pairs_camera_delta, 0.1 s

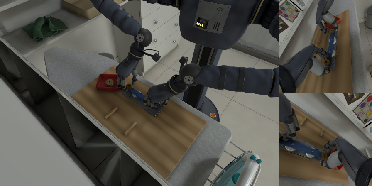R -48 -37 806, 5 62 78, -78 51 -36, 33, tips 15 23 125, 24 71 126, 6 71 125, -10 40 64, -22 40 56. L 75 45 734, 5 63 77, 99 7 -13, 32, tips 15 -23 124, 24 -71 125, 6 -71 125, -10 -41 63, -22 -40 57. Base. Camera 1536, -5 -63 -78

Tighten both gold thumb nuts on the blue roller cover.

R: position x=-1 y=+0 z=+1 rotation rx=-0.9 ry=-10.9 rz=-14.0 grip=+1 thumb thumb_x=+0 thumb_y=+0 thumb_z=+0 index index_x=+0 index_y=+0 index_z=+0 middle middle_x=+0 middle_y=+0 middle_z=+0 ring ring_x=+0 ring_y=+0 ring_z=+1 little little_x=+0 little_y=+0 little_z=+1 | L: position x=+0 y=-1 z=+0 rotation rx=-0.6 ry=-11.5 rz=-14.2 grip=+1 thumb thumb_x=+0 thumb_y=+0 thumb_z=+0 index index_x=+0 index_y=+0 index_z=+0 middle middle_x=+0 middle_y=+0 middle_z=+0 ring ring_x=+0 ring_y=+0 ring_z=+1 little little_x=+0 little_y=+0 little_z=+1 | base forward=+0 left=+0 turn_left=+0.0
